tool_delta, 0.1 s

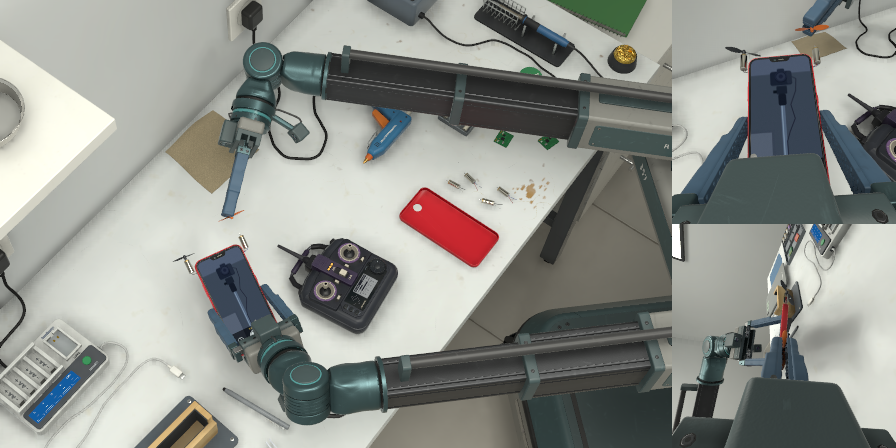R -113 1501 869, -20 28 -94, -19 93 31, 4. L -91 1547 728, -43 47 77, 88 0 48, 78. Camera 1636, 3 87 49, 100 -3 0

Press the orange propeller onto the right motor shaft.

R500500501500500501496 L501500500500500500490
